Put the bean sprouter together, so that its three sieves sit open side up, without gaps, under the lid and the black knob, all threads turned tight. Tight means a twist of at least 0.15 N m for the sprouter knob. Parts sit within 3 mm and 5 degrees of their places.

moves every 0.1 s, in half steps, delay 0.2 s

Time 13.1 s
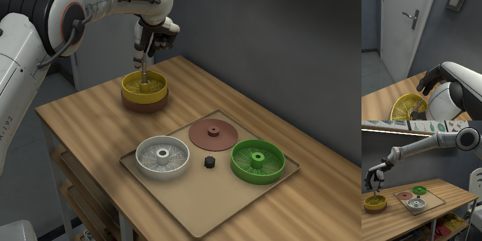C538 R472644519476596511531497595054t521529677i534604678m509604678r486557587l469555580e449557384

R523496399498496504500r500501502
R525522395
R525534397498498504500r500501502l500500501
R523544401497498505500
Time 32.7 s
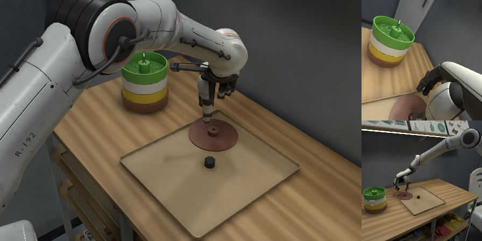C538 R523671479499600500504500600052t521530677i534603678m509603678r486557594l470556585e472560372

R505506493
hold
hold
R497498497t500506500i500495500m500495500
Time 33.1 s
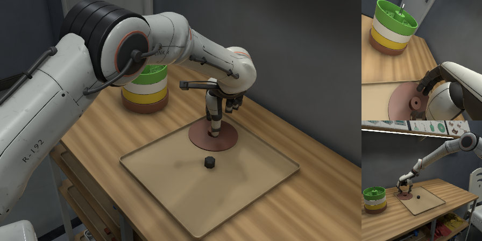C538 R526676477501600500503500600052t521530677i534603678m509603678r486557594l470556585e473561372

R497504497
R499508498m500496500
R499508498t500504499l501500499
R499506498t500501500i500499500l501500500
R497506497
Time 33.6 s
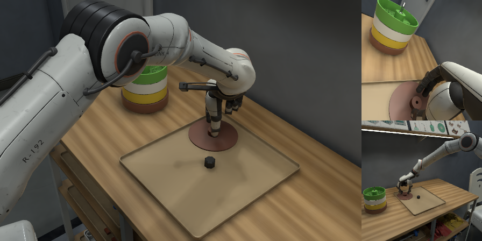C538 R526678477501600500503500600041t522535677i534598678m509598678r486557594l470556585e474562373

R497508497t500499500
R499508498
R499508498
R499508498
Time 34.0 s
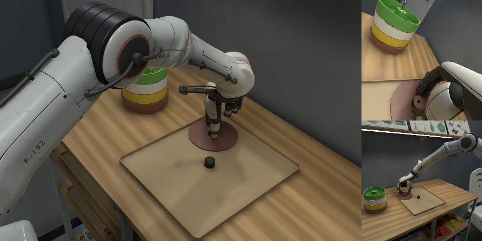C538 R526680476501600500503500600040t522536677i534597678m509598678r486557594l470556585e474563373

R500508497
R500498497
hold
hold
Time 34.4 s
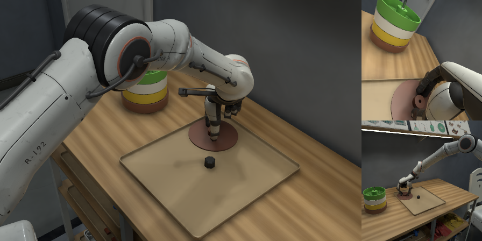C538 R526681477501600500503500600040t522536676i534597678m509598678r486557594l470556585e474564373

R497498497
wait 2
Rt500502500i500498500m500497500
Rt500504500i500496500m500495500
Ri500496500m500495500
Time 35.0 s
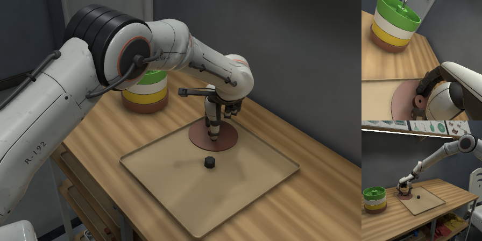C538 R526681477501600500503500600039t522536676i534597678m509597678r486557594l470556585e474564373

R500498497t500504500i500495500m500495500
Ri500495500m500495500
Rt500503500i500495500m500495500
Rt499499500i500495500m499500500
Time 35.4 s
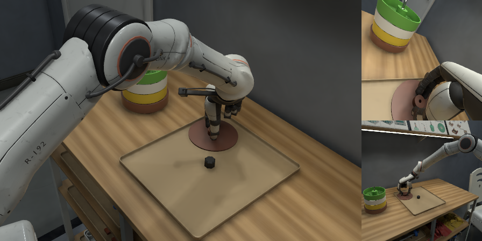C538 R526681476501600500503500600030t522540676i534591678m509591678r486557594l470556585e474564373

Rt499500500i499500500m500499500
Rt500507498i499498499m500496498r500501499l500500499
Rt501514496i499496498m500493497r500500496l500500496
Rt502516496i499494498m499493497r500500496l501500496
Rt501514497r500500496l501501496
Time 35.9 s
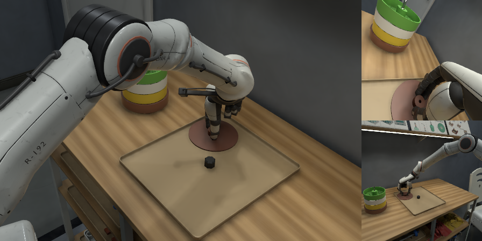C538 R526681476501600500503500600026t522541676i533588678m509589678r486557592l470556583e474564373

Rm500493498r500500496l501501496
Rt501510498i499495499m500494498r500501496
Rr500501496l500501497
R499494498r500501496l500501497
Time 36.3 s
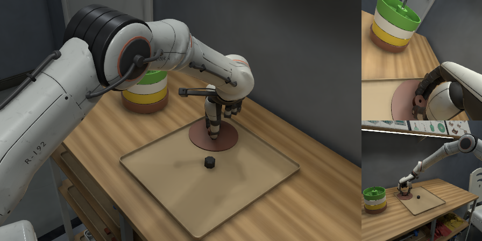C538 R526681476501600500503500600025t522542676i533588678m509589678r486557586l470557578e474564373

R499470498r500501496l500501497
R497442500
R489412506500502500500t501513497m500493498r499501498l500501498
R479400512500506500500t501514496i499493498m500493497r499502498l500501498
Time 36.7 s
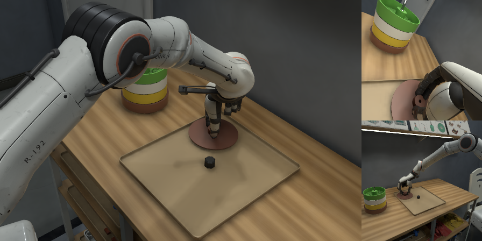C538 R526675477501600500503500600025t522542676i533588678m509589678r486558582l470558574e473560372

R465398526500510500500t501516496m500492497
R452408536500510500500r500502499
R442418542498510501500r500502499
R437422546498510501500
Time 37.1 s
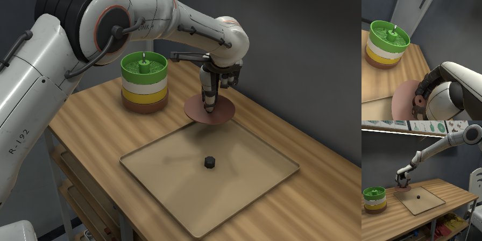C538 R519655482501600501510499600025t522542676i533588678m509589678r486560580l469559572e465550370

R437426549500510500500
R437430549502510499500
R429438552500508500500
R424448559500508500500
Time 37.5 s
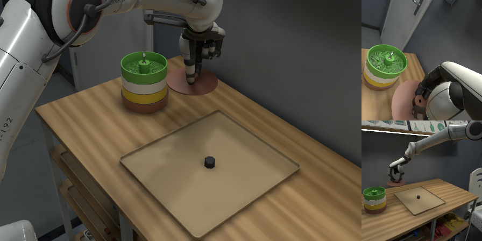C538 R507641492500600500517500599025t522542676i533588678m509589678r486561579l469559572e459547371

R421468561500510500500
R417482562502510499500
R415496564502510499500
R419506563503510500500
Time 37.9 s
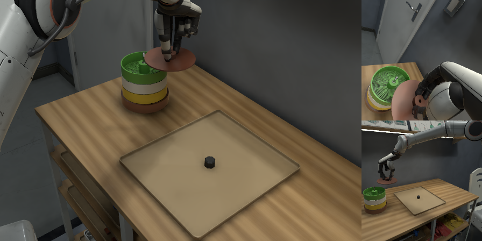C538 R488632507500600500525500597025t522542676i533588678m509589678r486561579l469559572e449549378

R433510551501508502500
R451508535
R473502517
R493498503502500499500
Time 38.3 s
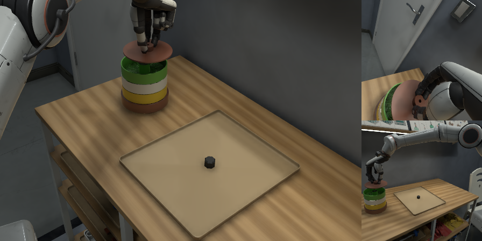C538 R473635518500600499530501595025t522543676i533588678m509589678r486561579l469559572e443557385

hold
hold
hold
R499500496503500497500
